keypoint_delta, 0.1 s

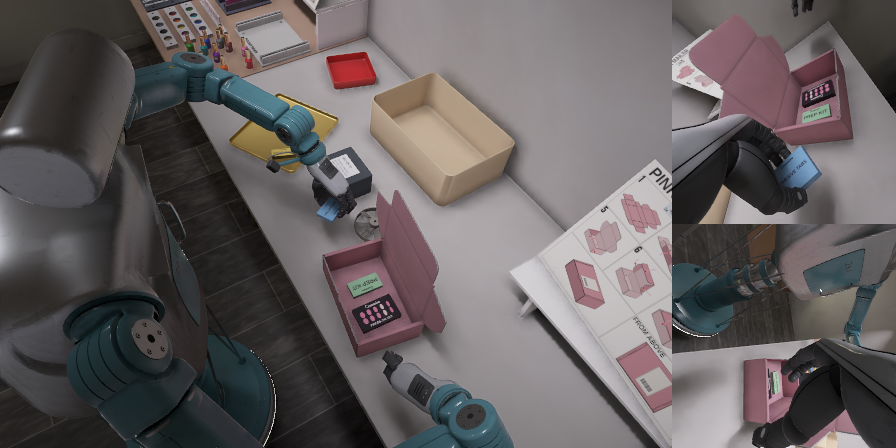R 151 849 270, 25 87 43, -84 -2 54, 73, tips 15 3 124, 21 91 125, 4 90 125. L -3 912 698, 0 100 0, -85 0 53, 40, tips 15 -19 125, 21 -73 126, 4 -74 126. Base. Camera 1030, 1 81 58, 100 -1 0

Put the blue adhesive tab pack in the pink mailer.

R500500500496500502504500497t500500500i500500500m500500500 L522499454518500498483500501t501490498i499507499m500503499 B500500500
